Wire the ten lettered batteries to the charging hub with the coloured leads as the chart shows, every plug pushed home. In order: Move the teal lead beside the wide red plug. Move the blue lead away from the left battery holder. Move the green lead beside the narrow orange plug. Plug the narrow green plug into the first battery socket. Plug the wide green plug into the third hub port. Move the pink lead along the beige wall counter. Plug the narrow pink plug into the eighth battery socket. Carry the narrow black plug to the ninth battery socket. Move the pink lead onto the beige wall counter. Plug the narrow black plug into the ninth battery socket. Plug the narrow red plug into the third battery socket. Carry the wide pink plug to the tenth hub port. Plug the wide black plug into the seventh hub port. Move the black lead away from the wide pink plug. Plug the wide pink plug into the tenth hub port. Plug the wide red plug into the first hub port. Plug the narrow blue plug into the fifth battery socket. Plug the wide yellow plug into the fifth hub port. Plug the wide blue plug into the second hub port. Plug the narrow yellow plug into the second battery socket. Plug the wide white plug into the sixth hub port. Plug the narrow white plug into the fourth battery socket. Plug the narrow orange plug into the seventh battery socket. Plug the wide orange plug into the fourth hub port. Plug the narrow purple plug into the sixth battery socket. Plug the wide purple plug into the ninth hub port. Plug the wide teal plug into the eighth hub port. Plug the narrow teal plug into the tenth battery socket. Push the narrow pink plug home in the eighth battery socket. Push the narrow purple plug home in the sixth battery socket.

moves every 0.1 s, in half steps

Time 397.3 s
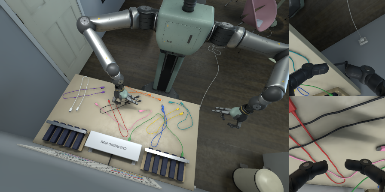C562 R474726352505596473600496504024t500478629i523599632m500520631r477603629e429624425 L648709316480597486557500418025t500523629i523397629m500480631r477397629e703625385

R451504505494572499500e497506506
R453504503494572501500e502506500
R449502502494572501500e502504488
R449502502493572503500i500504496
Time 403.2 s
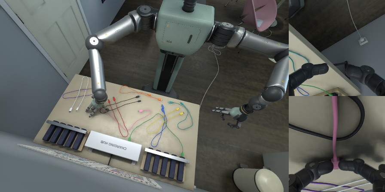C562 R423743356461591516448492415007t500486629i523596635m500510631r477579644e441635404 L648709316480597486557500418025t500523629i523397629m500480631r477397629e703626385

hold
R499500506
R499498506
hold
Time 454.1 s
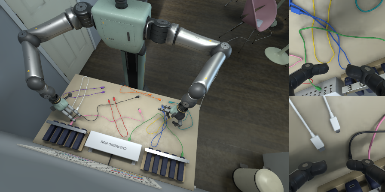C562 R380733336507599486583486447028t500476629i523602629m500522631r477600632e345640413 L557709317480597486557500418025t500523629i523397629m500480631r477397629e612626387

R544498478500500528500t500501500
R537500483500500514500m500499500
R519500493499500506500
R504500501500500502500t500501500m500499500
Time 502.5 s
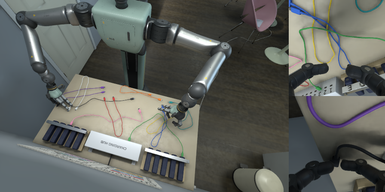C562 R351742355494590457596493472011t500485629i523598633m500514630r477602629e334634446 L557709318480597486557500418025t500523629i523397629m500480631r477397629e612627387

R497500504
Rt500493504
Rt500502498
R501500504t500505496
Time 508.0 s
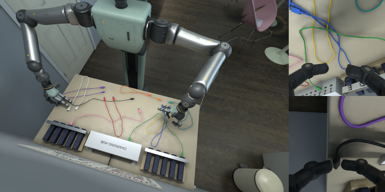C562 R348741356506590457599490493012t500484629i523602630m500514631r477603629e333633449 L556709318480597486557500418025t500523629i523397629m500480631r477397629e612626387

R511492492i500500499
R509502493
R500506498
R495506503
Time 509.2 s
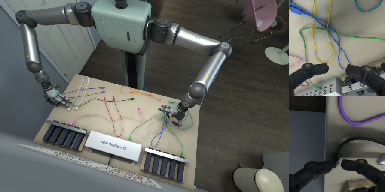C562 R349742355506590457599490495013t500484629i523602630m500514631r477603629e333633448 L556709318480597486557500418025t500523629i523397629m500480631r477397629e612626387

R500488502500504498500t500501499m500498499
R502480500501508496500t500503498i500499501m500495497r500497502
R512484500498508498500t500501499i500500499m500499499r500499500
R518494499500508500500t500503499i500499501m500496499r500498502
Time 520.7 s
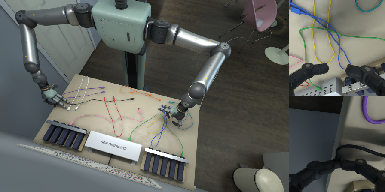C562 R345742354507590457600491498007t500488629i523592637m500512631r477588640e333633447 L556709318480597486557500418025t500523629i523397629m500480631r477397629e612627387

Rt500512492i500496503m500480487r500498501
hold
Rt500513491i500496503m500479486r500498501
Rt500514491i500494504m500478485r500498501
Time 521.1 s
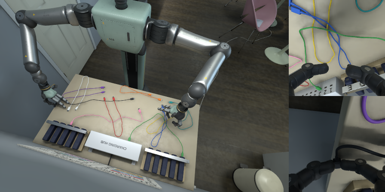C562 R345742354507590457600492498007t500488629i523591638m500512631r477586641e333633447 L556709318480597486557500418025t500523629i523397629m500480631r477397629e612627387

hold
Rt500515490i500493504m500477484r500498501
Rm500476483r500498501
hold
Rt500516489i500493504m500474482r500497502
hold
Rt500517487m500473480r500497502
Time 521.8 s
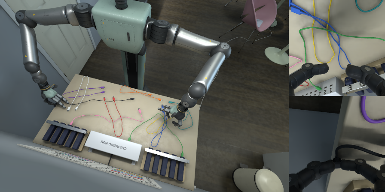C562 R345742354507590457600491498007t500488630i523590639m500512631r477582643e333633447 L556709318480597486557500418025t500523629i523397629m500480631r477397629e612627387

hold
Rt500518486m500472478r500498501
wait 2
Rt500519486i500510493r500511494
Ri500516488r500517489
Ri500516487r500517489
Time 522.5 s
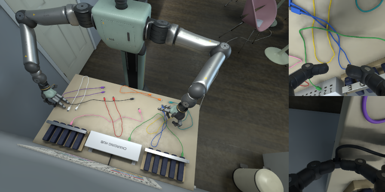C562 R344742354507590458600491498007t500488630i523596634m500512631r477588640e333633447 L556709318480597486557500418025t500523629i523397629m500480631r477397629e612627387

Ri500512489r500514489
Ri500504496r500510492
Ri500499501
hold
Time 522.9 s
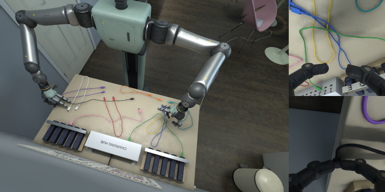C562 R345742354506590457600492498007t500488630i523606626m500512631r477603629e333633447 L556709318480597486557500418025t500523629i523397629m500480631r477397629e612627387

hold
hold
hold
R504466501500502500500
R515438494500504500500
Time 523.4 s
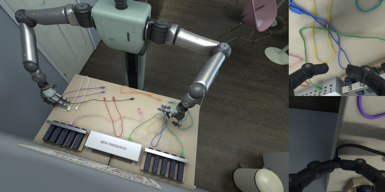C562 R345738354506590457600492497007t500488630i523604628m500512631r477603628e333632448 L556709318480597486557500418025t500523629i523397629m500480631r477397629e612627387

R553440470500510500500
R593458448502516502500
R614476433501518504500e520492396
R616488431501518504500e531492379
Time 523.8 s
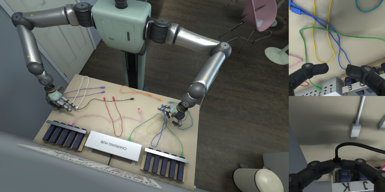C562 R364730342499591458599494485007t500488630i523604628m500512631r477603628e335630437 L556709318480597486557500418025t500523629i523397629m500480631r477397629e612626387

R601500437502516502500e538500384
R580508442500512502500e544506398
R540514452500508500500e533510430
R506518460e523512457
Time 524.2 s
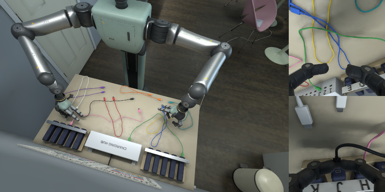C562 R378733329495591459597495477007t500488630i523604628m500512631r477603628e343631415 L557709317480597486557500418025t500523629i523397629m500480631r477397629e612626387

R493514479
hold
hold
R500496502498500500500
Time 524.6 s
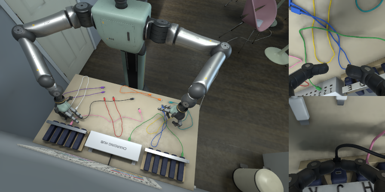C562 R377734327495591459597495477007t500488630i523604628m500512631r477603628e344632413 L556709318480597486557500418025t500523629i523397629m500480631r477397629e612626387

hold
hold
R497500495502500500500
R496498489
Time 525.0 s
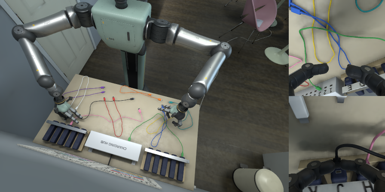C562 R377734326495591459597495477007t500488630i523604628m500512631r477603628e345632412 L557709318480597486557500418025t500523629i523397629m500480631r477397629e612626387

R498498488502500500500
R498498490
R495498491
R495498493
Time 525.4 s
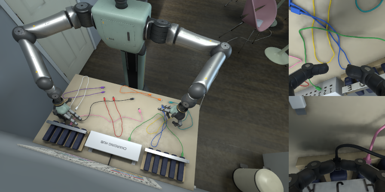C562 R376734324495591460597495477007t500488630i523604628m500512631r477603628e346632410 L557709318480597486557500418025t500523629i523397629m500480631r477397629e612626387

R499498496
R500500498
R498500498
R496498497
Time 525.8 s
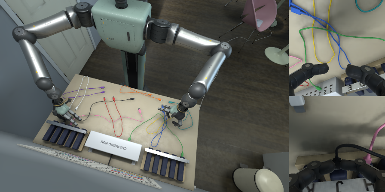C562 R376734323495591460597495477007t500488630i523604628m500512631r477603628e346632410 L557709318480597486557500418025t500523629i523397629m500480631r477397629e612626387

R495498495500496500500
R494498489500494500500
R494498485498494500500
R495496481498498500500
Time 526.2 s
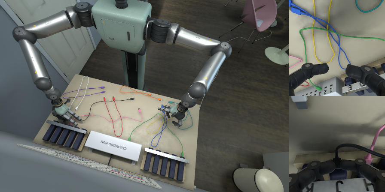C562 R376734322497592460598495481007t500488630i523604628m500512631r477603628e346632410 L557709318480597486557500418025t500523629i523397629m500480631r477397629e612626387

R493496481
R493496481
hold
hold
R496496489
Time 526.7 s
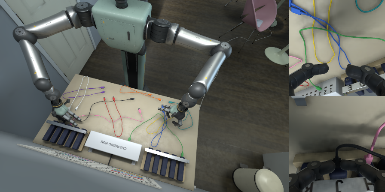C562 R376734321497592460598495481007t500488629i523604628m500513631r477603628e347632409 L557709318480597486557500418025t500523629i523397629m500480631r477397629e612626387

R497498493
hold
hold
hold
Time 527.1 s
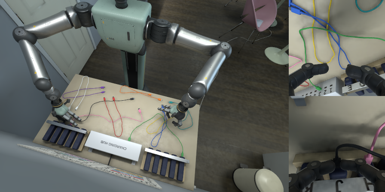C562 R376734321496591460598495481007t500488629i523604628m500512631r477603628e347632409 L557709318480597486557500418025t500523629i523397629m500480631r477397629e612626387

R497496495t500496499i500499501m500501499r500499501 L487480506
R498496498t500491500m500506499 L468464513500502500500
R498498500t500487499m500510499 L435478526500516502500
R497498504t500489500i500499501m500510500 L405502540499532504500
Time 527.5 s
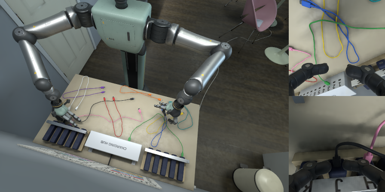C562 R376734321496591459598495480020t500480629i523603628m500518630r477603629e347632409 L547706322478597488550500413025t500523629i523397629m500480631r477397629e611625386

R499484504t500495500m500505500 L392518546499542504500
R499468504t500499500 L392522546499550504500
R501454506m500499500 L392522546499556506500e459490439
R500442510 L392522544501560506500
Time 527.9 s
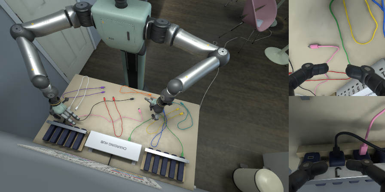C562 R376726322496591459598495481026t500477629i523603629m500521630r477603629e346629411 L523710332472596497513501401025t500523629i523397629m500480631r477397629e605624375

R496438516502498500500 L390524544503564507500
R488444528504492501500 L390524544503568509500
R465456559506478501500 L392522544503568509500e419498423
R445474591510466502500 L394520542503566507500
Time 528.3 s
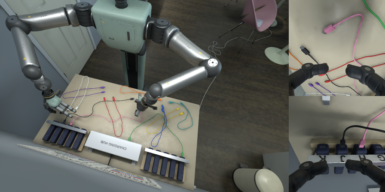C562 R371716331500593462600497492025t500477629i523603629m500520630r477603629e341623419 L500716341470594515463503407025t500523629i523397629m500480631r477397629e589624358

R435482609512458502500e462486599 L392520544503568505500
R432482611514452504500 L392522546505570505500
R435484609513450506500 L392524544505566505500
R439486606511454506500 L392522542506562503500e352506447
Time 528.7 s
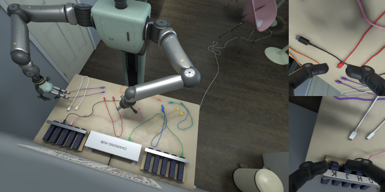C562 R356712355509596472596499526025t500477629i523603629m500520630r477603629e334621442 L476721351480592532422505437025t500523629i523397629m500480631r477397629e562626343

R444488599509464505500 L394524544506560503500e346504460
R450488589507472505500 L392522546504556503500e342506478
R463490569506484503500 L394522546504548501500e343512496
R474492549 L396522545504542501500e347512511
